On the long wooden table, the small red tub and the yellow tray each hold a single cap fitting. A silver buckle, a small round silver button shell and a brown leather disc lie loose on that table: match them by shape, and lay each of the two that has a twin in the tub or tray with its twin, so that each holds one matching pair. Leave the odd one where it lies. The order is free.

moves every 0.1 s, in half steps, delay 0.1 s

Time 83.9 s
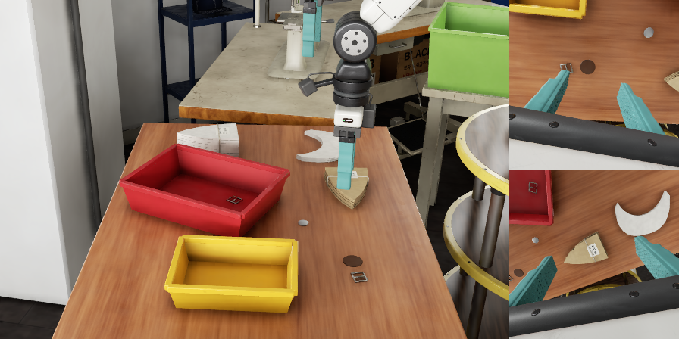C527 R535614625500600500520500598110e621524632 L544654540500600500520500598069e606524531

L467568571
L469568569498500501492
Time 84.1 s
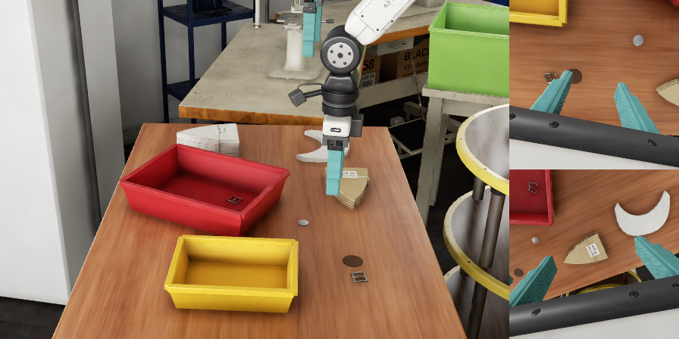C527 R535614625500600500520500598110e621524632 L540662548501600500520500598061e598529535

L469566567
L471564565501500502496
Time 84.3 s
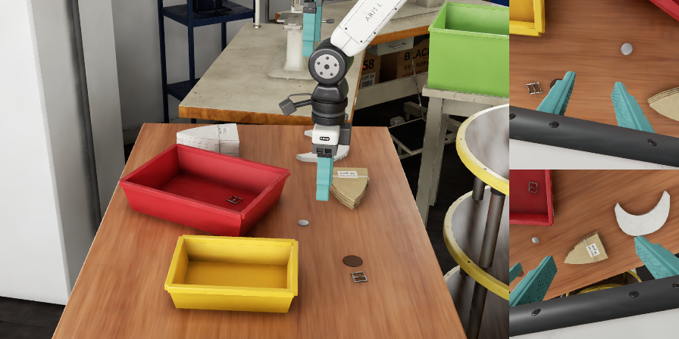C527 R535614625500600500520500598110e621524632 L536670556501600499520501598053e591534540

L473556559
L478546548
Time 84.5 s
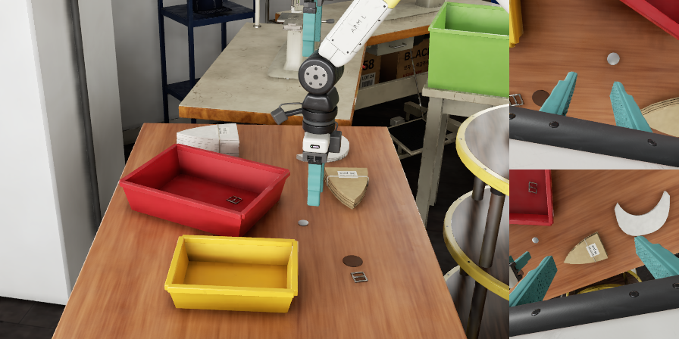C527 R535614625500600500520500598110e621524632 L533676563500600500520500598049e586540544

L484536536
L489524525
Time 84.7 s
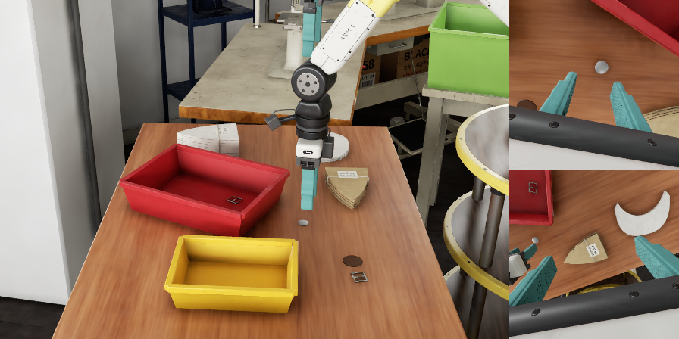C527 R535614625500600500520500598110e621524632 L531681567500600500520500598049e583544547

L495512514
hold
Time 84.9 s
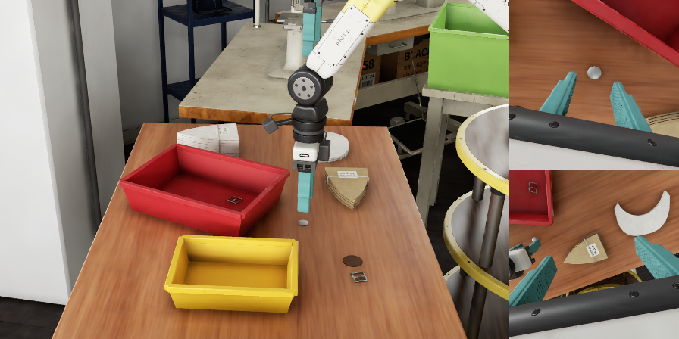C527 R535614625500600500520500598110e621524632 L530683569500600500520500598049e581545549

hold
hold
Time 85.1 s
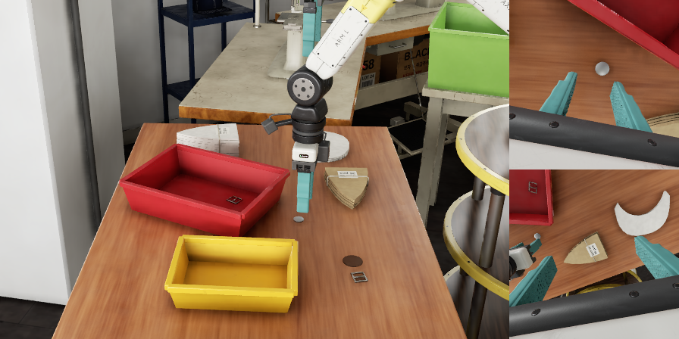C527 R535614625500600500520500598110e621524632 L530683569500600500520500598049e581545549

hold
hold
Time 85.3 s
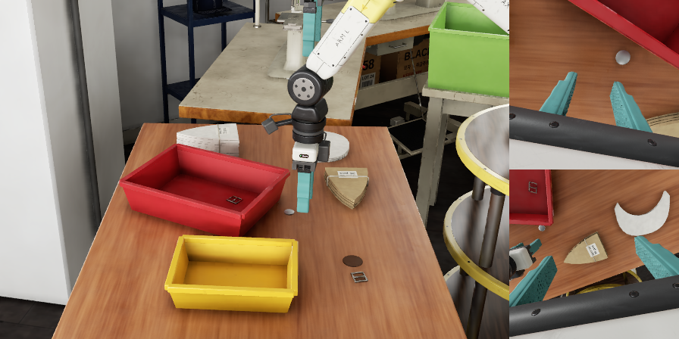C527 R535614625500600500520500598110e621524632 L530683569500600500520500598049e581545549

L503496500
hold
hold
